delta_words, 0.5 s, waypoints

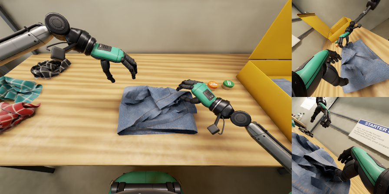R 165 369 329, -45 68 58, -41 -74 54, 29, tips 15 25 124, 21 69 125, 4 69 125, -12 70 122, -28 72 110. L -90 271 325, 21 98 2, -97 21 -9, 69, tips 15 -5 125, 21 -89 125, 4 -89 126, -13 -90 122, -27 -91 109. Base. Head 0 42. Camera 1273, 0 77 64, 100 0 0

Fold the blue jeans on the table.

R left 12 down 7 away 15 open 1t500500500i500500500m500500500r500500500l500500500 L open 1t500500500i500500500m500500500r500500500l500501501 B500500500
